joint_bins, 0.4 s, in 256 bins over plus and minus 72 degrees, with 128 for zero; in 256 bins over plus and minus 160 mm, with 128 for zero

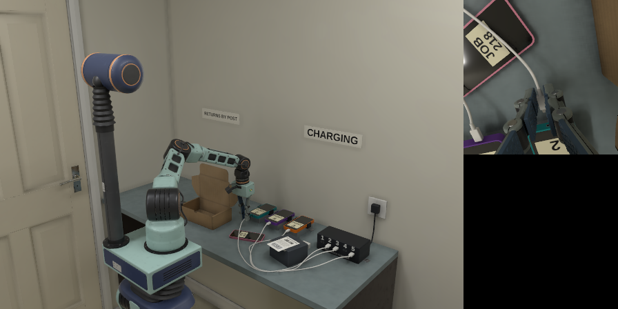R joints -47 76 -61 70 67 64 -16, 647 188 59, 9 0 -100, -2 100 0, 11. Torso joints 452. Base. Camera -755 -1059 938, 69 66 -29, 69 -73 -1

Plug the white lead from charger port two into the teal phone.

129 129 129 126 127 128 130 0 128 128 128 128
